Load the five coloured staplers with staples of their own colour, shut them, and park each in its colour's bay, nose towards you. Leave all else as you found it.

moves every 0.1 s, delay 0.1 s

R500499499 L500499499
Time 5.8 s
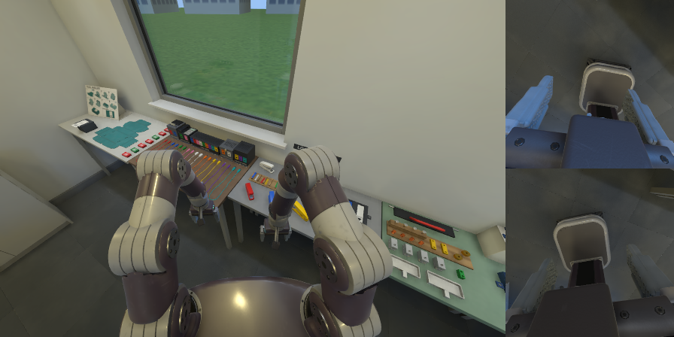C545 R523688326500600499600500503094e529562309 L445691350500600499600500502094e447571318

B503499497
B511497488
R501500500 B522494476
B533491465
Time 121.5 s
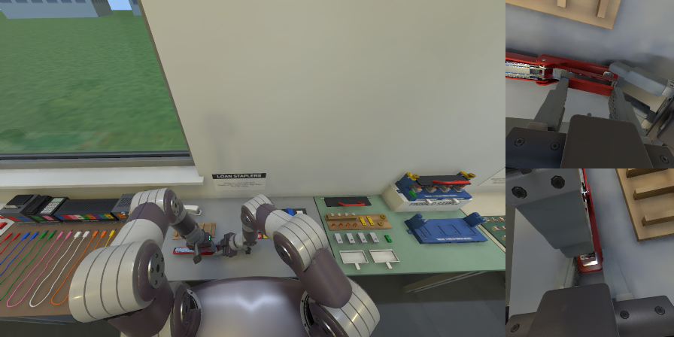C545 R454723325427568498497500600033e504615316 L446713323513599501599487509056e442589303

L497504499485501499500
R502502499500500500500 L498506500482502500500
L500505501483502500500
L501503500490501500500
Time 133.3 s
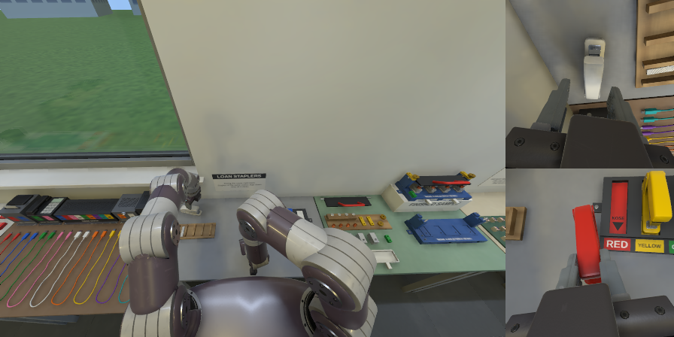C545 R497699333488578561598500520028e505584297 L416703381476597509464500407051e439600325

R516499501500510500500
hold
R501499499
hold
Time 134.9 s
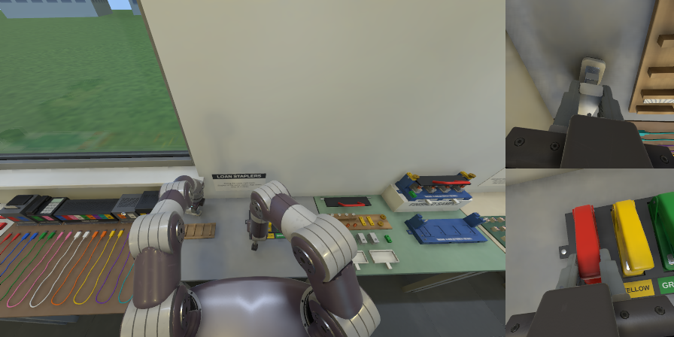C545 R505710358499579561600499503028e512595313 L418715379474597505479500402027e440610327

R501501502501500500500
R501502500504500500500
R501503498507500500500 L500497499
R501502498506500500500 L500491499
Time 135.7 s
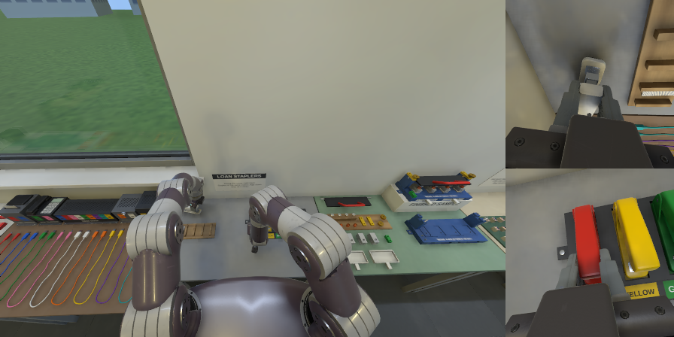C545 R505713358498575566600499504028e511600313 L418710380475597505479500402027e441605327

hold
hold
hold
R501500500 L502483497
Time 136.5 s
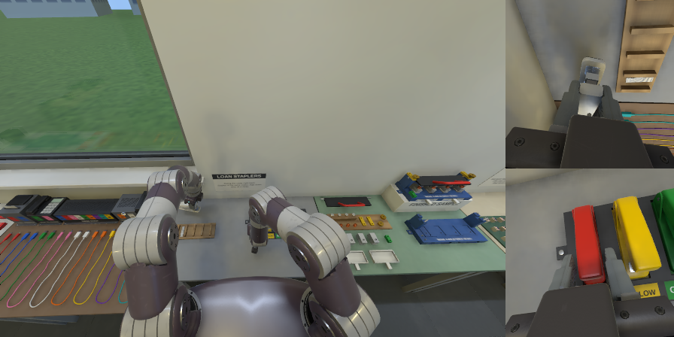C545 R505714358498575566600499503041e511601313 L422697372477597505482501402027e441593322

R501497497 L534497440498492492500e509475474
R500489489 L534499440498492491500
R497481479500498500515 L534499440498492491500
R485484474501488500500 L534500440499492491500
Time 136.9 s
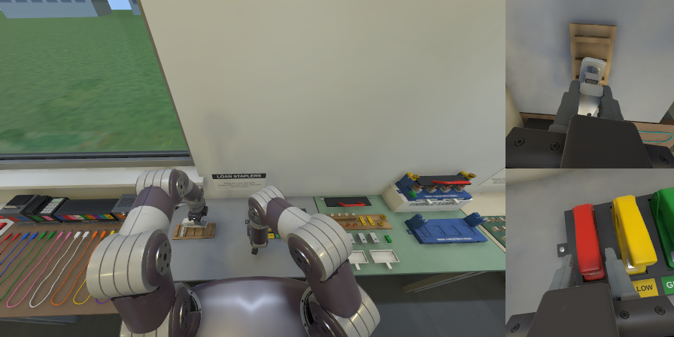C545 R505711355498575566600499504046e510599312 L435696349488599502492501400027e445580311

R474495473502476500500 L533503442499492492500
R467504475502464500500 L527515453499494494500
R464509478502457501500 L519528467499496496500
R464511479502454501500 L510532482499498497500
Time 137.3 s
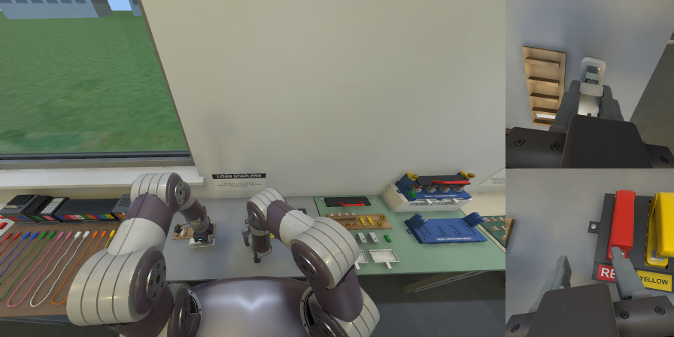C545 R494710346473574562591499541056e509597309 L447700329498600500502501400027e449575305

R466510478502453502500 L505527494
R467510476502453502500 L505519499
R468510474501453503500 L508514499
R467511472501455503500 L510513498
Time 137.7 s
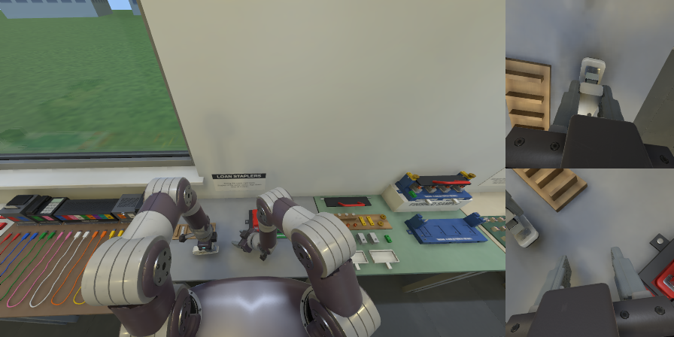C545 R479714336438571534547499588056e515603314 L449710326499600500503500400028e450584309

R468512473501459502500 L509512498
R473510479500471501500 L506509499
R480507485500484501500 L504507499
R489503491500493501500
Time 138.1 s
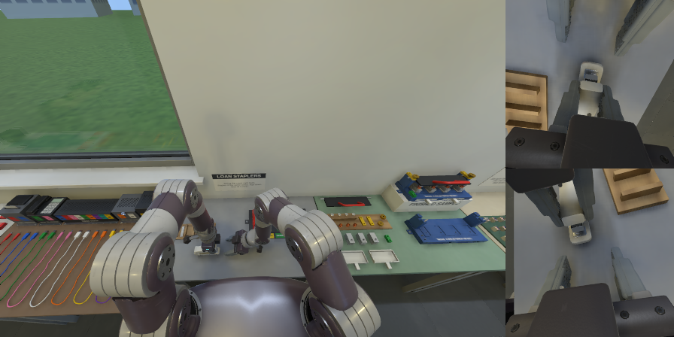C545 R467719326427569501500499600056e514609318 L452714325499600500502500400028e452588310

hold
R500499499
hold
R498500499500500500490
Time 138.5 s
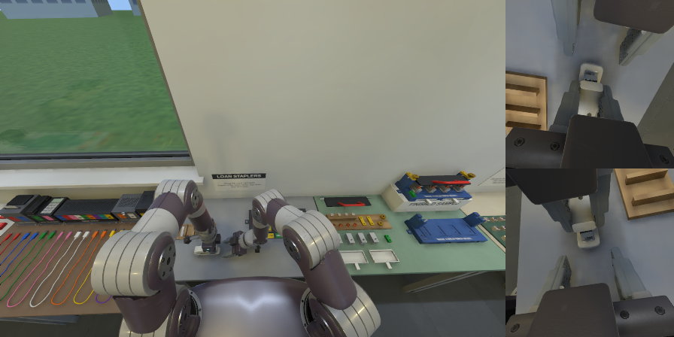C545 R465719325427568498497499600056e512611318 L452714326499600500503500400027e452588311

R490502499
R482505499
R480506499
R483505499
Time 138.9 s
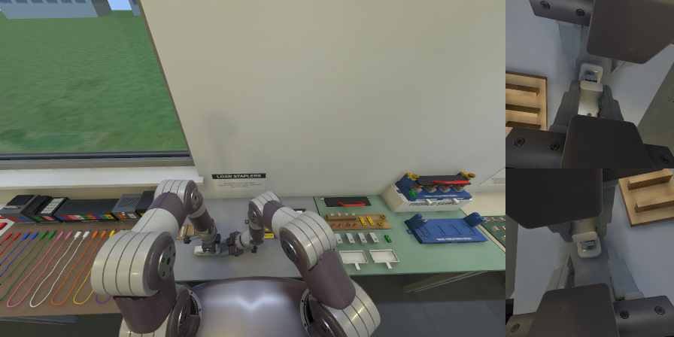C545 R460721325427568498497500600046e510612317 L452714326499600500503500400027e452588311

R489503499
R494501500500501500500
R499501499
R500501499
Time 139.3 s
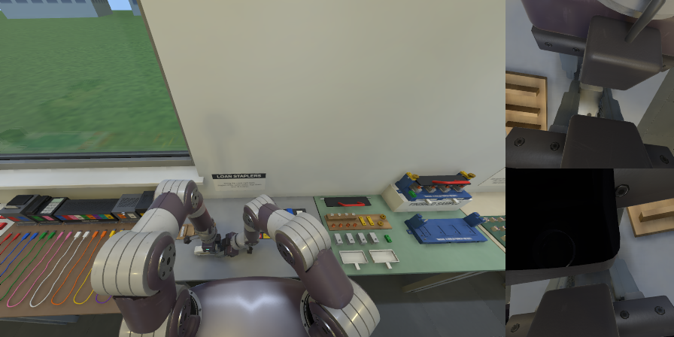C545 R456723325427568498497500600046e506614316 L452714326499600500503500400027e452588311

hold
hold
R500499499500500500460
R500499499500500500460
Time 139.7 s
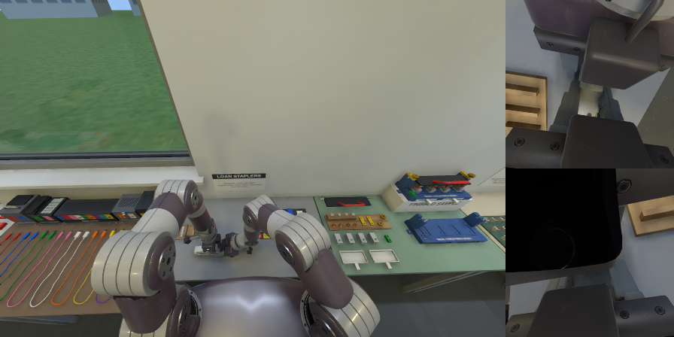C545 R456723325427568498497500600043e506615316 L452714326499600500503500400027e452588311

R500499499500500500467
hold
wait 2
R500500499 L500498498500499497500
L500495498500499494500e490497491
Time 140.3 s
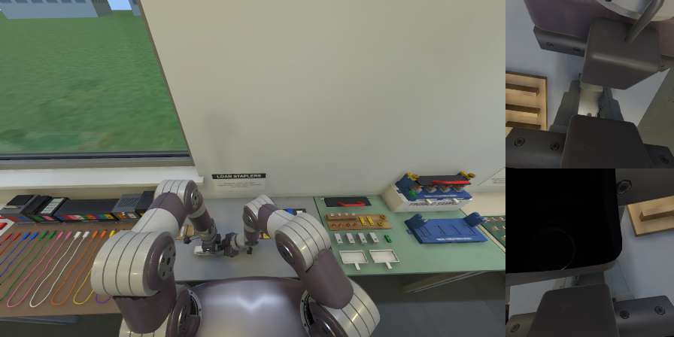C545 R456723325427568498497500600033e506615315 L452714326499600500503500400027e452588311

L498491498500500491500
L497487498501500488509
L494482498501500490500
L491478498500500495500e488486490
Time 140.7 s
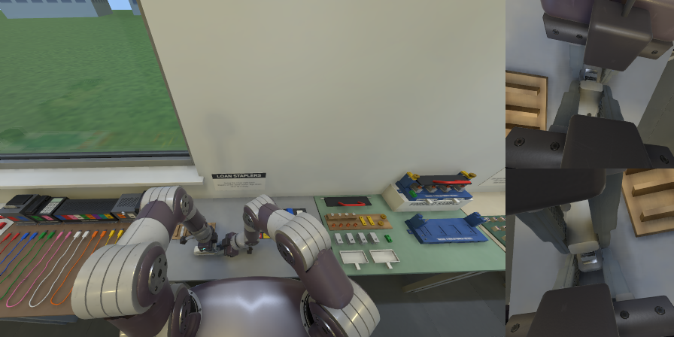C545 R456722325427568498497500600033e506614315 L452711325512599500503500400028e447588302

L486476499500500499500
L480474499500500502500
L471476498500500504500
L464479497500500505500
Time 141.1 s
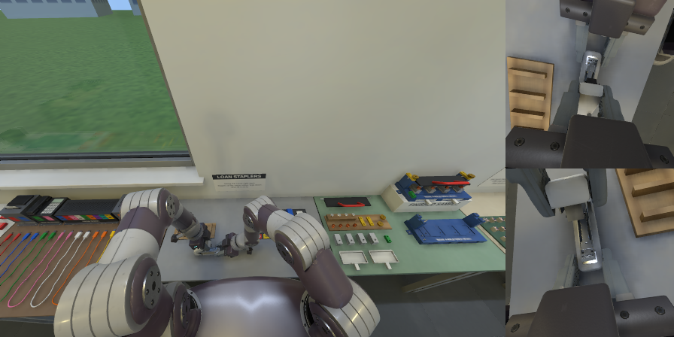C545 R456724325427568498497500600033e506616315 L446703325517599501503500400028e442582298

L457487497500499506500
L453494498499499507500
L453504498499500507500
L456512498500500507500
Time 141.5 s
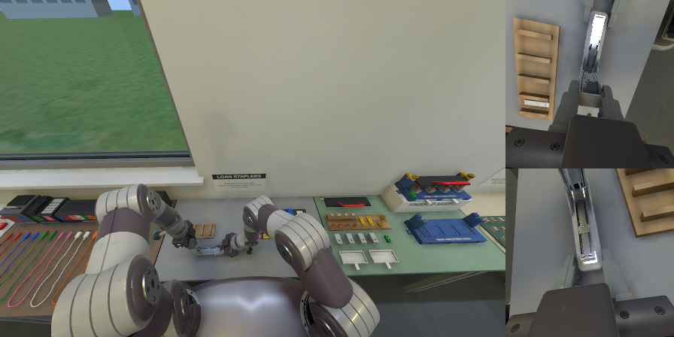C545 R456724325427568498497500600033e506615316 L429697325511599501504500400028e435577296

L461521497500500506500
L466525498500500506500
L474529498499500506500
L481531499e486526514
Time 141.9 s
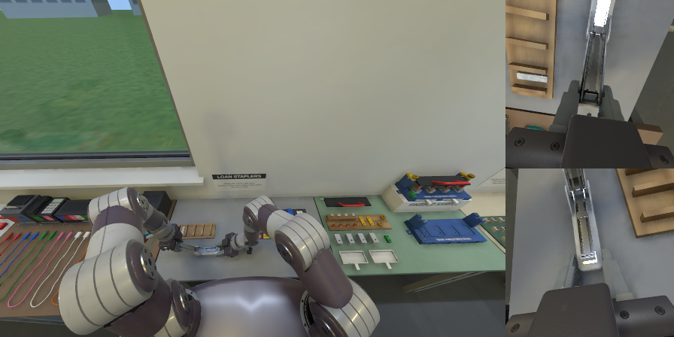C545 R456724325427568498497500600033e506615315 L413706324504600500503500400028e426585298

L490530499500500503500e488526514
L495528499
L499522499
L502516499
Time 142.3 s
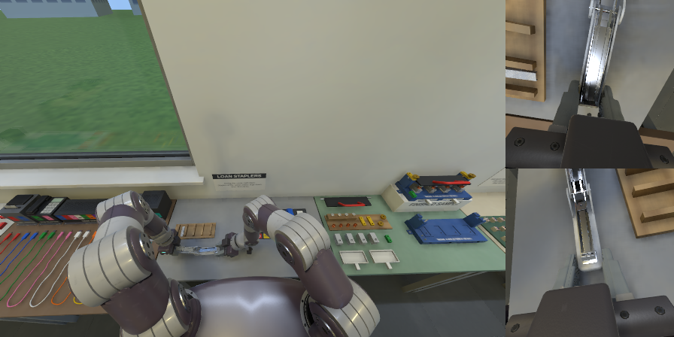C545 R456723325427568498497500600033e507615315 L408718324501600500503500400028e421595303

L502508499
L502504499500500501519
hold
hold
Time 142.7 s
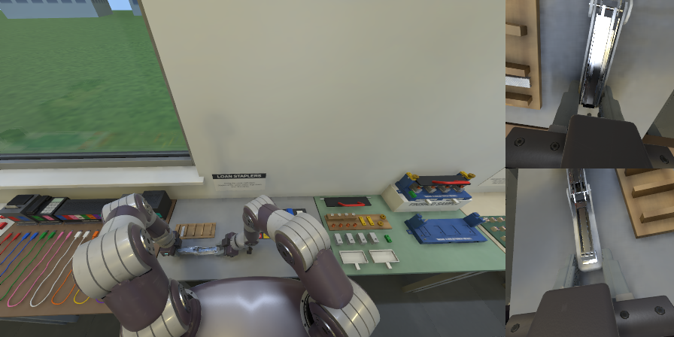C545 R456723325427568498497500600033e506615316 L407722324500600500503500400030e420598305

hold
hold
hold
L500497499
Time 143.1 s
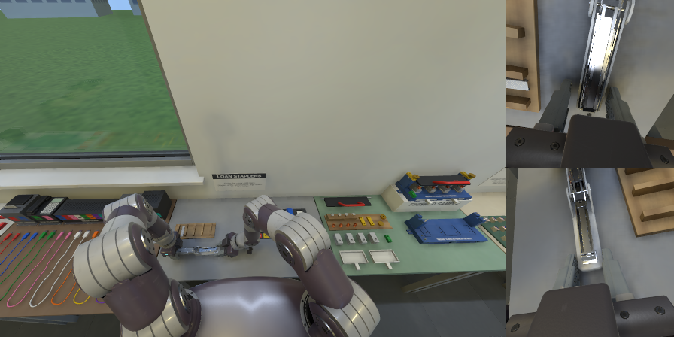C545 R456723325427568498497500600033e506615315 L408723324500600500503500400047e420599305

L495491499
L489483499
L482474503
L479469512
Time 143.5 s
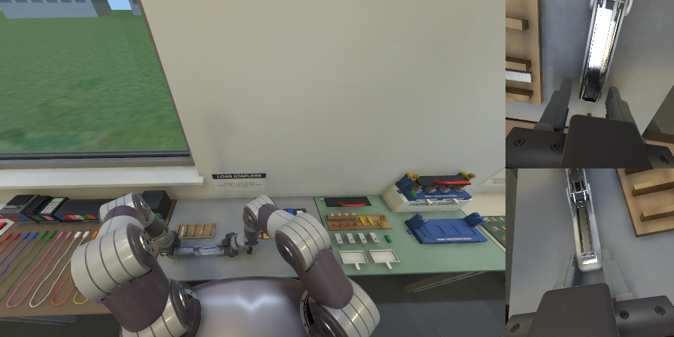C545 R456723325427568498497500600033e506615315 L405720324500600500503500400047e419596303

L490476531
L505488548500499500520
R501500500 L514497551
L514502544500499500500
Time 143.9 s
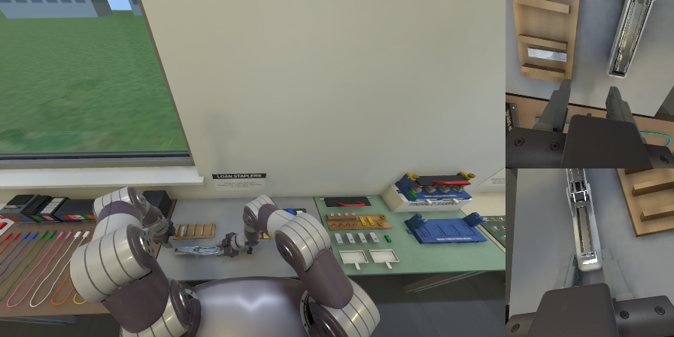C545 R456723325427568498497500600033e507615316 L401711336500600500504500400062e420592307

L511507530
L507509517
L503507507
hold
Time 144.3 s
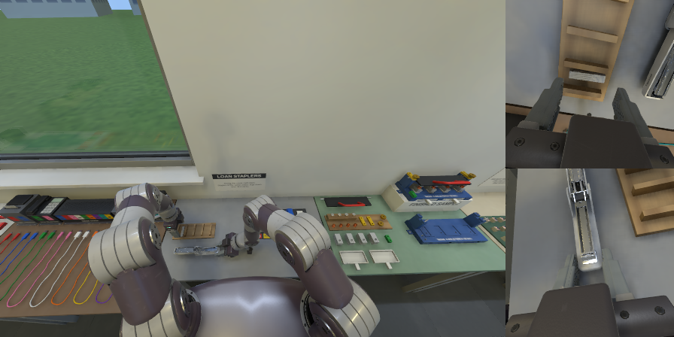C545 R456723325427568498497500600033e506615315 L405713349500600499505499400067e423598313

hold
hold
L501508499
L501516499
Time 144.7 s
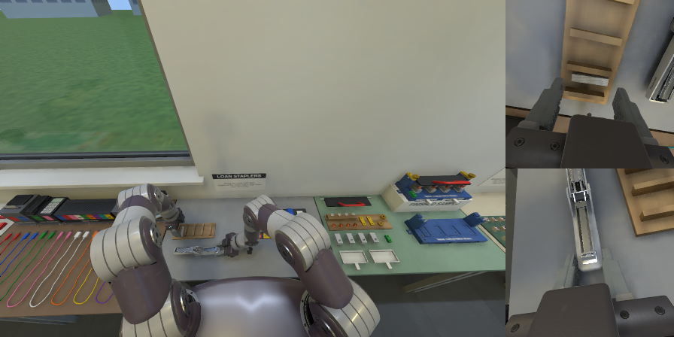C545 R456723325427568498497500600033e506615315 L405714350500600500505500400067e423599314

L501518499
L501513500
L501507500
L501503499
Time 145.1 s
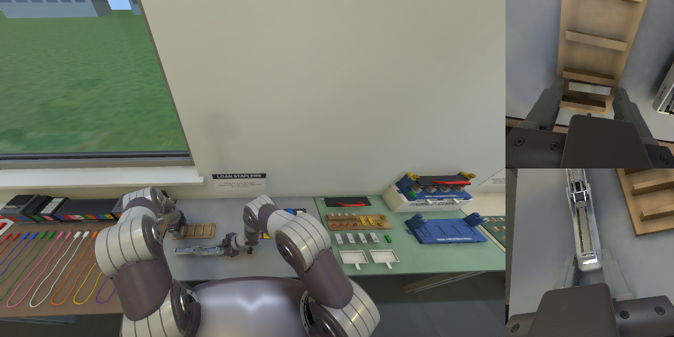C545 R456723325427568498497500600033e507615315 L406721350500600500505500400067e423605315

hold
L500500499500500500486
hold
hold
